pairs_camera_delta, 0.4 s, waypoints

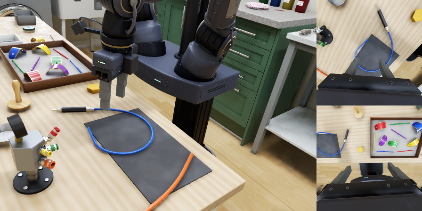R -205 -302 781, -11 86 50, -66 -44 61, 110. L -104 -18 622, -15 84 52, 37 -44 82, 59. Camera 416, 11 -86 -50

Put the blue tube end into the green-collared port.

R: position x=+0 y=+0 z=+0 | L: position x=-38 y=+24 z=-2 rotation rx=-1.4 ry=+17.4 rz=+11.6 grip=-10
